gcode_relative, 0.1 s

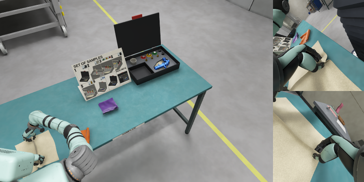R 541 22 11, -1 1 -100, 0 100 1, 8, tips 13 31 102, 17 50 104, 3 53 104. L 349 19 11, 0 -1 -100, 0 100 -1, 8, tips 13 -31 103, 17 -50 104, 3 -53 104. Base. Camera -341 -273 1180, 57 -34 -75, -51 -86 0

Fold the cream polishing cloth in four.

T1 G91 G1 X0.0 Y0.0 Z0.0 A0.0 B0.0 C0.0 S17.1
T1 M100 (index) -1.0 1.3 0.0
T1 M100 (middle) 0.0 2.1 0.0
T2 G91 G1 X0.0 Y0.0 Z0.0 A0.0 B0.0 C0.0 S9.7
T2 M100 (thumb) 0.9 -5.1 0.2
T2 M100 (index) 0.0 2.6 0.2
T2 M100 (middle) 0.0 2.1 0.2
